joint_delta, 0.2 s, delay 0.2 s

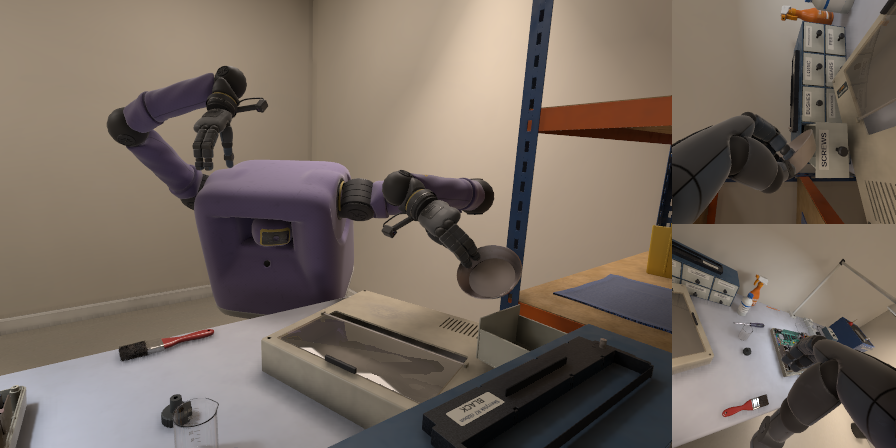R joints 141 10 -73 95 -91 106 -95, 476 9 368, 0 0 -100, 100 0 0, 83, tips 17 -11 104, 26 92 107, 7 92 107. L joints 147 83 -119 129 33 -93 37, 523 510 218, 8 72 -69, -96 -14 -26, 0, tips 17 -35 104, 26 -47 106, 7 -47 106. Torso joints 156. Camera 1187 416 390, -96 -21 -18, -21 98 2

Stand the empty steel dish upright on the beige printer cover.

L510682535591512671433500t507462474i500529478m500520487
